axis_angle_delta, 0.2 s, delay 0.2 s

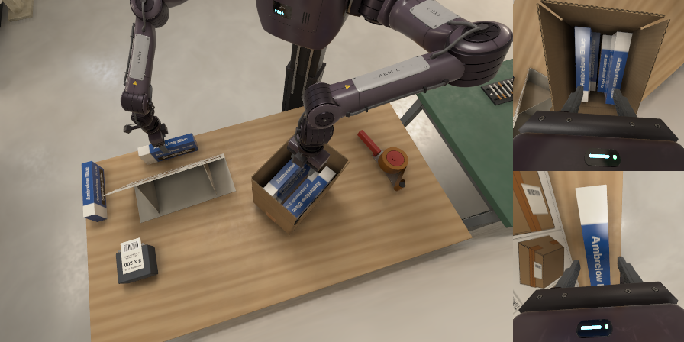R 552 -362 104, 0 0 -100, -69 -72 0, 70. L 471 221 330, 1 0 -100, 24 97 0, 56. Base. Camera 814 267 1069, -32 -21 -92, -48 87 -3

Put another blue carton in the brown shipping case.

right position: 0.0 0.0 -1.9; rotation: -0.13 -0.99 0.02 0.2
left position: 0.0 0.0 0.0
base: 0.0 0.0 0.0
